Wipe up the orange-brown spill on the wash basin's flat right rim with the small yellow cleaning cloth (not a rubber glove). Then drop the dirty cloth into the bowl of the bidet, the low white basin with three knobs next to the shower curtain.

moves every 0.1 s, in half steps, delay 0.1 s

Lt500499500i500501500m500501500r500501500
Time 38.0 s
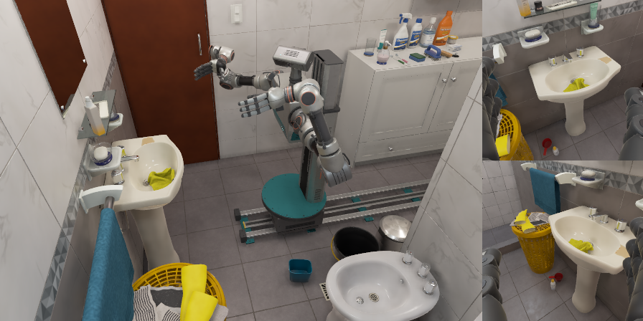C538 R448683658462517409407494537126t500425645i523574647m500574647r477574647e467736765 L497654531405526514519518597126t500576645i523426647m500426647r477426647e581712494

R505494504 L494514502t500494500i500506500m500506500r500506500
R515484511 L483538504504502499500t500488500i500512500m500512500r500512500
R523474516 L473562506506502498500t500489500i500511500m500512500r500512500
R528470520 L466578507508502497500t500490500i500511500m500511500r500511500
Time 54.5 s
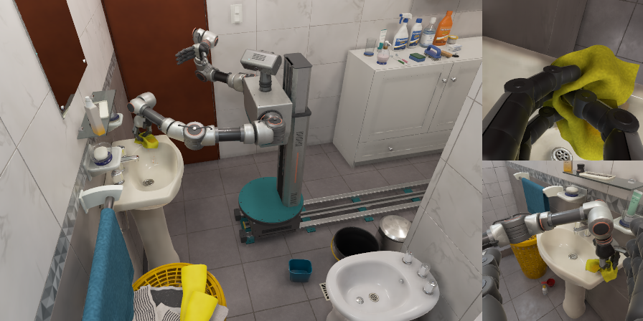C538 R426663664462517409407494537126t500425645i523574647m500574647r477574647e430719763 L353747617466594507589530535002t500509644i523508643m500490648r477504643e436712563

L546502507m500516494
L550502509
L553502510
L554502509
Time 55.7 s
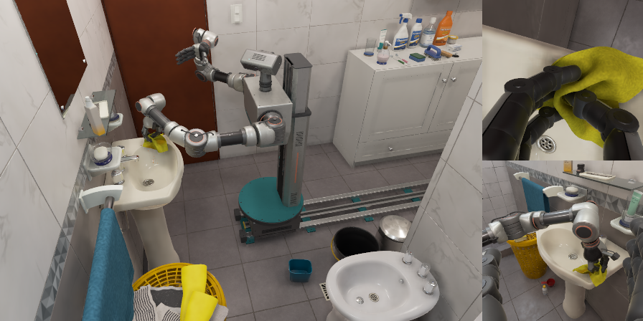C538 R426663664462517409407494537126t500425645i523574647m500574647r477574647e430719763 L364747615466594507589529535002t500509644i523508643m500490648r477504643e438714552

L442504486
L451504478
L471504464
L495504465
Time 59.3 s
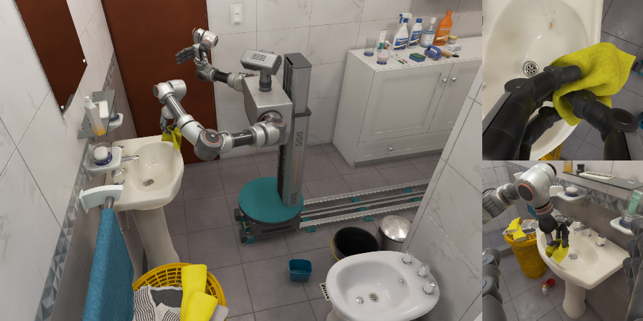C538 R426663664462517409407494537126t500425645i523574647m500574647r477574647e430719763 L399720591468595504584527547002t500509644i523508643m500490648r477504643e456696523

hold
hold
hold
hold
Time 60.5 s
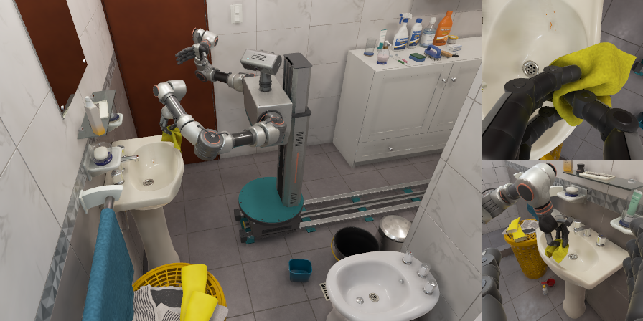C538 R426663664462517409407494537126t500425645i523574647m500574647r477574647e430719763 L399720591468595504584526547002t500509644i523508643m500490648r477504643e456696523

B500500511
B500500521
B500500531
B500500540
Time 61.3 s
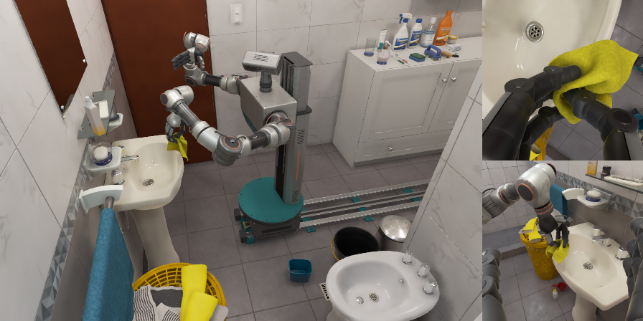C538 R425663645479517404402495521126t500425645i523574647m500574647r477574647e411719743 L411720569468595498575527561002t500509644i523508643m500489648r477504643e479696511

B500500573
B500500577
B500500579
B500500580
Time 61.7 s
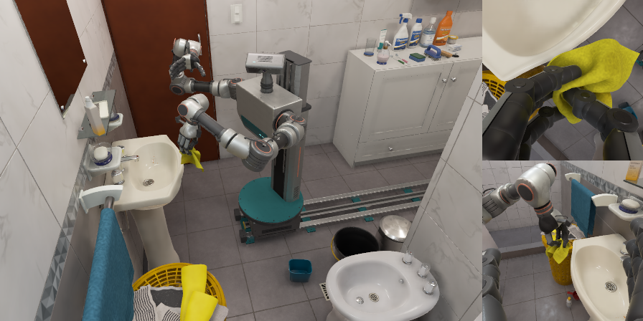C538 R427663621500517401400495499126t500425645i523574647m500574647r477574647e393719714 L430720544469595491560527576002t500509644i523508643m500489648r477504643e510696502

B500500580
B500500578
B500500575
B500500571
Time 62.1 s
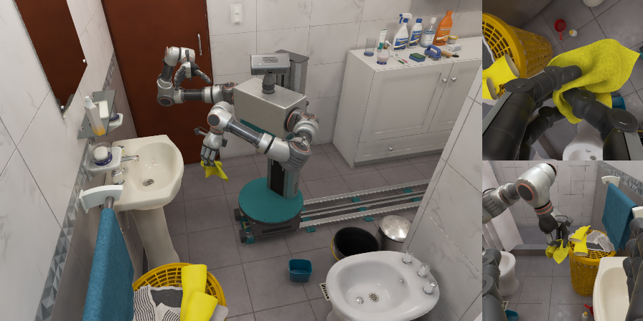C538 R437663596524517404403494475126t500425645i523574647m500574647r477574647e380719678 L458720522472595484540526588002t500508644i523509642m500489648r477504643e545696501

B500500567
B500500560
B500500553
B500500545
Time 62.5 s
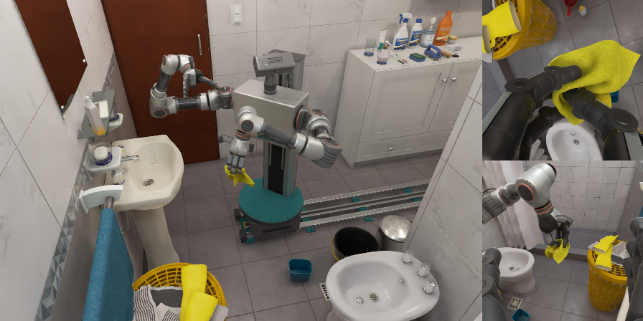C538 R449663577543517411411494455126t500425645i523574647m500574647r477574647e377719646 L485720509476595479521526594002t500508644i523509642m500489649r477504643e574696506

B500500536
B500500527
B500500517
B500500507
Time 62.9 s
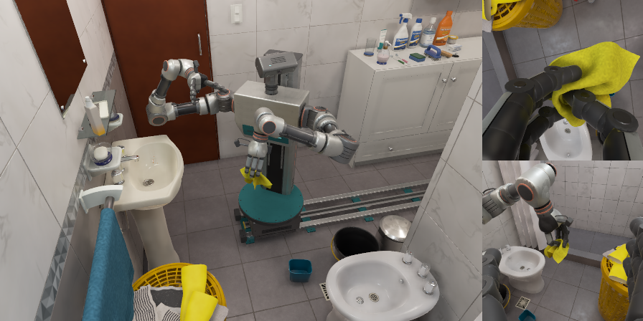C538 R457663568553517417416494446126t500425645i523574647m500574647r477574647e378719628 L501720504479595476510526596002t500508644i523509642m500489649r477504643e590696512

hold
hold
hold
hold
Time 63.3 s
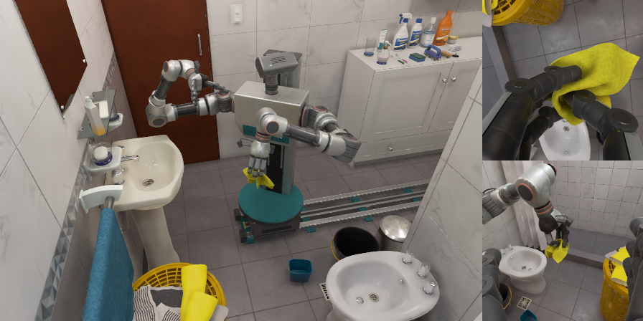C538 R458663567554517418417494445126t500425645i523574647m500574647r477574647e378719627 L503720504479595476509526596002t500508644i523509642m500489649r477504643e592696513

hold
hold
hold
L504502500
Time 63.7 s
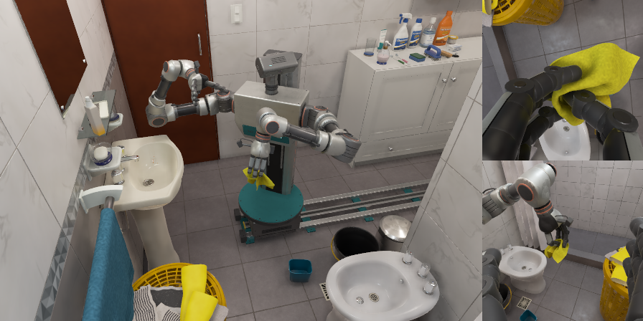C538 R458663567554517418417494445126t500425645i523574647m500574647r477574647e378719627 L503720504479595476509526596002t500508644i523509642m500489649r477504643e592696513

L521518495500494500500
L543536489499488502500
L562550483499484502500
L572560481499482502500
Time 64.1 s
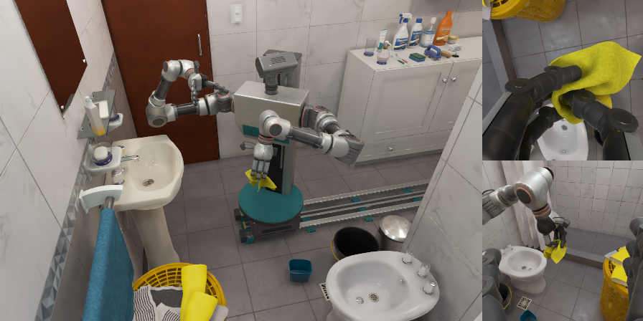C538 R458663568554517418417494445126t500425645i523574647m500574647r477574647e378719627 L507724503480595475505527596002t500508644i523509642m500489649r477504643e597699512

L576564480500480500500
L578566481498478499500
L581566480497478501500
L581566480499478502500
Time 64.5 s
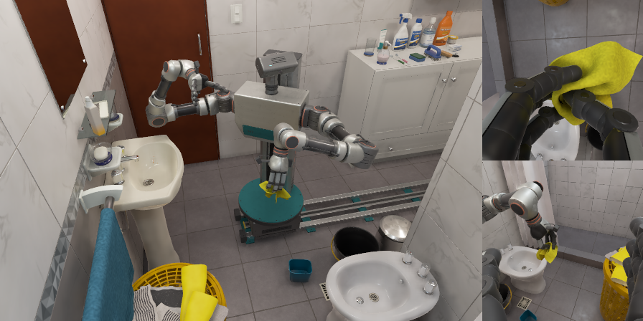C538 R458663567554517418417494444126t500425645i523574647m500574647r477574647e378719627 L524738499483594471490528595002t500508644i523509642m500489649r477504643e613707515

L581568480499478502500
L581568480500480500500
L581566480500480500500
L579566479497478501500
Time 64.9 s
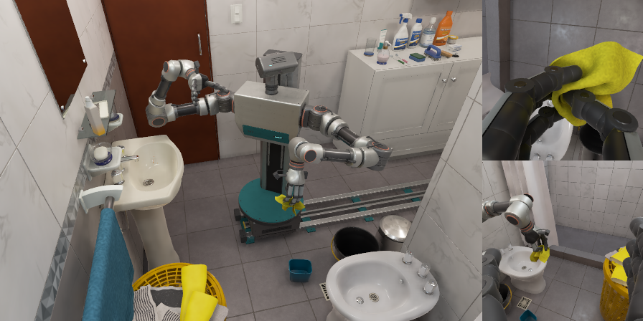C538 R458663567554517418417494444126t500425645i523574647m500574647r477574647e378719627 L542753494487594467475529592001t500508644i523509642m500489649r477504643e630715521

L581566480497478501500
L581566480500478500500
L581568480500478500500
L579568479497478501500
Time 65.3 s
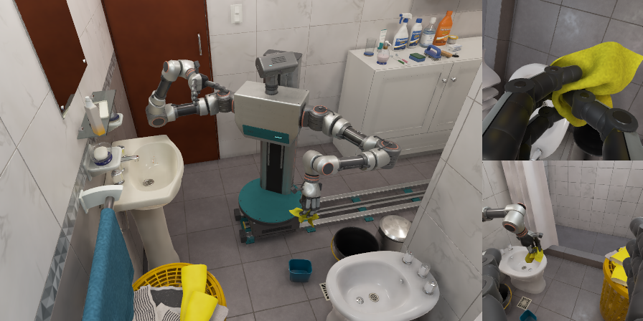C538 R458663567554517418417494445126t500425645i523574647m500574647r477574647e378719627 L560768490492593465460529587001t500508644i523509642m500489649r477504643e645720531

L579566479497478501500
L581566480497480501500
L579568479497480501500
L578568481499478502500
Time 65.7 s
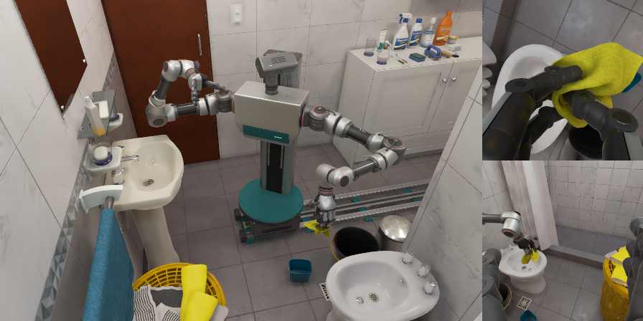C538 R458663567554517418417494445126t500425645i523574647m500574647r477574647e378719627 L577782485497593462446530579001t500507644i523509642m500489649r477504643e655723541

L576570480499478502500
L576572480497480501500
L574574482497482501500
L571576483499482502500
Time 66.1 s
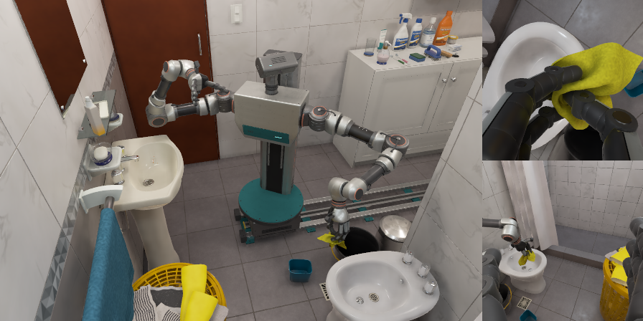C538 R458663567554517418417494445126t500425645i523574647m500574647r477574647e378719627 L594798481502592461434530569001t500507644i523509642m500488649r477504643e661724548

L569578484499480502500
L567582483498482499500
L562584483498484499500
L558588484497484501500e490512487
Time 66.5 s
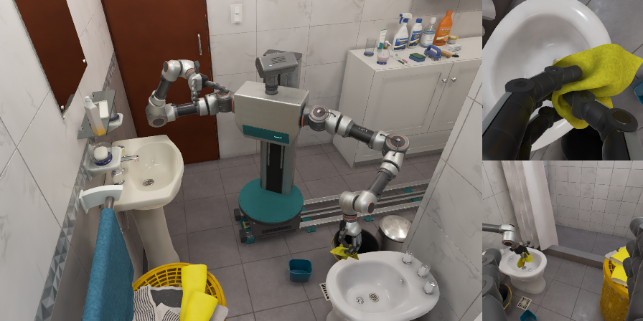C538 R458663567554517418417494445126t500425645i523574647m500574647r477574647e378719627 L610815477506592461425530559001t500507643i523509642m500488649r477504643e662726550

L552592488497486501500e485518483
L546592488497488501500
L542596491500488500500
L539596489500488500500
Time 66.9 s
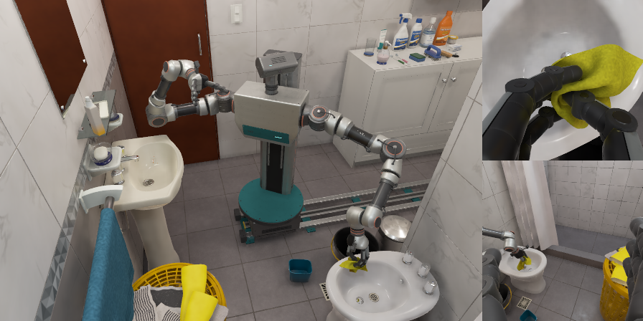C538 R458663567554517418417494445126t500425645i523574647m500574647r477574647e378719627 L622835474510592461419530550001t500507643i523509642m500488649r477504643e659731546

L535592492499490502500
L531582493497492501500
L524564494498494499500
L517548496500494500500
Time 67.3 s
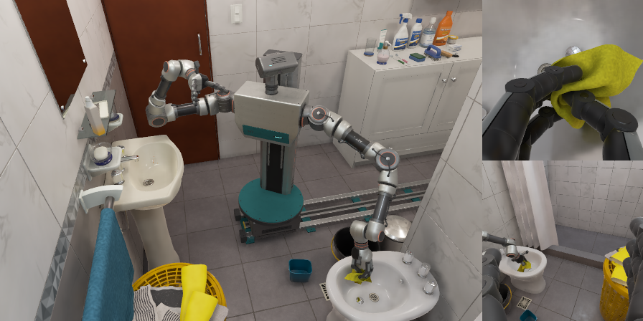C538 R458663567554517418417494445126t500425645i523574647m500574647r477574647e378719627 L630855472512591462415530544001t500507643i523509642m500488649r477504643e652741542

L510526497
hold
hold
hold
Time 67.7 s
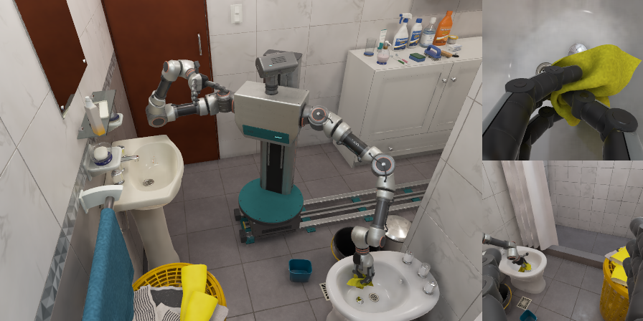C538 R458663567554517418417494445126t500425645i523574647m500574647r477574647e378719627 L632862472513592462414530541001t500507643i523509642m500488649r477504643e650745541

hold
L500500500
Lt500489494i500497501m500515494r500499501
Lt500506500i500481505m500498498r500482504
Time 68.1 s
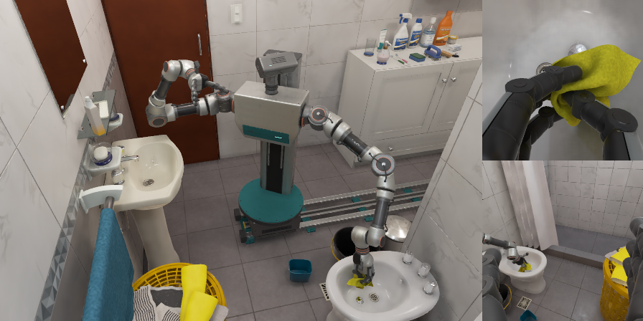C538 R458663567554517418417494445126t500425645i523574647m500574647r477574647e378719627 L632862472513591462414530541001t500507643i523509642m500488649r477504643e650745541

Lt500528502i500460506m500483499r500464505
Lt500532503i500457504m500476499r500462503
Lt500532501m500471499
Lt500520499i500480498m500481498r500482498
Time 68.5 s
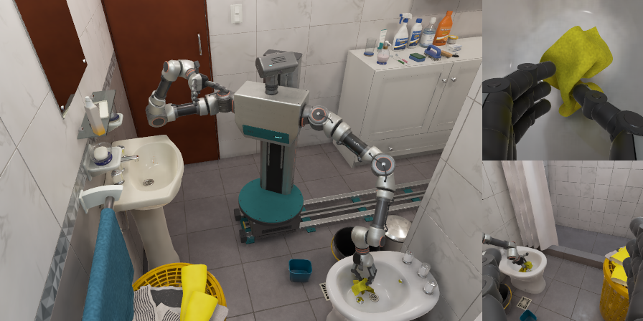C538 R458663567554517418417494445126t500425645i523574647m500574647r477574647e378719627 L632862472513591462414530541032t500525646i523477648m500476648r477475648e650745541

Lt500511499m500490499r500490499
Lt500504499i500494499
Lm500499500r500498500
hold
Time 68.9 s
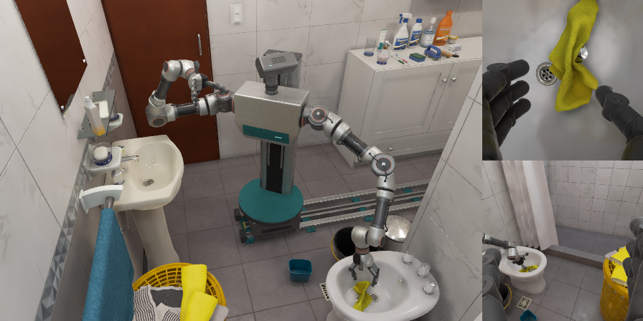C538 R458663567554517418417494445126t500425645i523574647m500574647r477574647e378719627 L632862472513591462414530541069t500544645i523458646m500457647r477458647e650745541

hold
hold
L497490501
L494472504
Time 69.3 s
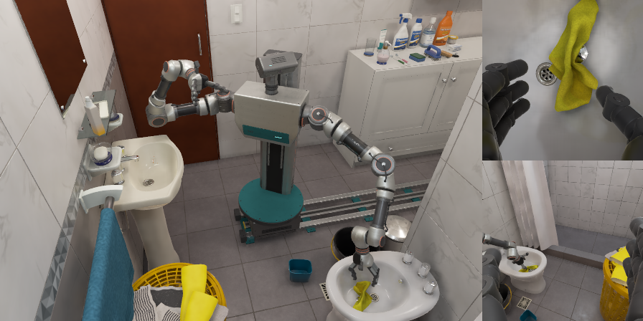C538 R458663567554517418417494445126t500425645i523574647m500574647r477574647e378719627 L632862472513591462414530541070t500544645i523457646m500457647r477457647e650745541

L489450506
L487436510
L486426509
L483422511
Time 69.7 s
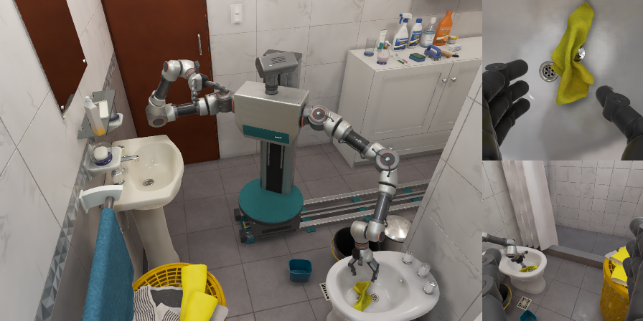C538 R458663567554517418417494445126t500425645i523574647m500574647r477574647e378719627 L630852473513591462414530541070t500544645i523457646m500457647r477457647e654739543

L481418510
L483418511
L485424511
L486432509500500500500
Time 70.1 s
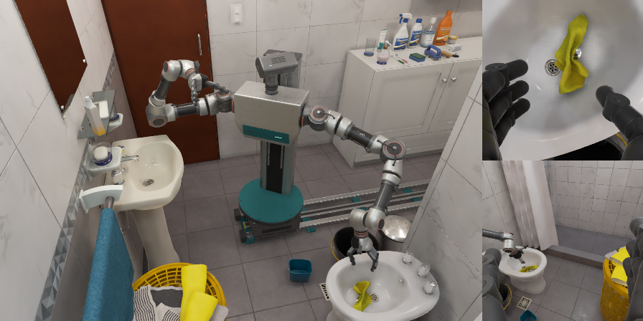C538 R458663567554517418417494445126t500425645i523574647m500574647r477574647e378719627 L626834475513591462414530541070t500544645i523457646m500457647r477457647e660730549

L486442508
L489454506
L494468504
hold
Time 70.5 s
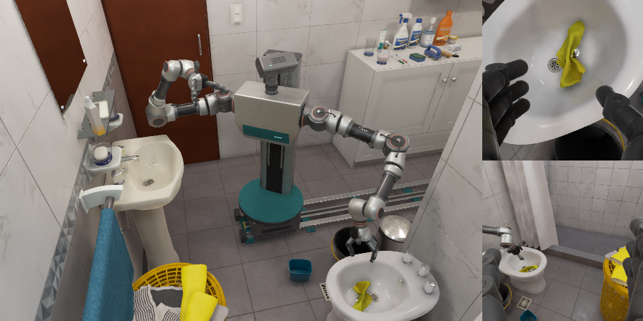C538 R458663567554517418417494445126t500425645i523574647m500574647r477574647e378719627 L624821477513591461414530541070t500544645i523457646m500457647r477457647e664725552

L500498500
hold
hold
hold
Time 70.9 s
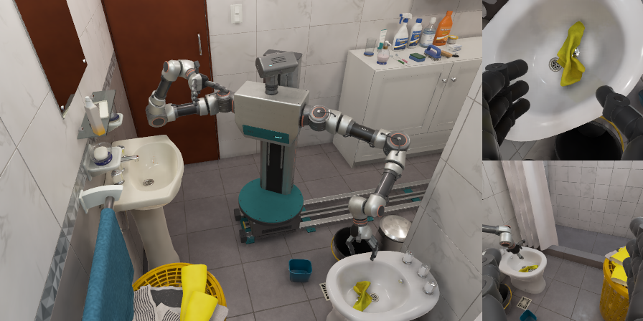C538 R458663567554517418417494445126t500425645i523574647m500574647r477574647e378719627 L623819477513591461414530541070t500544645i523457646m500457647r477457647e664725553

hold
hold
hold
hold
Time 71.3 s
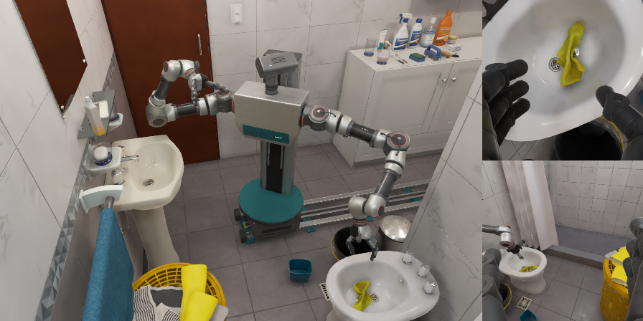C538 R458663567554517418417494445126t500425645i523574647m500574647r477574647e378719627 L623819477513591462414530541070t500544645i523457646m500457647r477457647e664725553

hold
hold
hold
hold
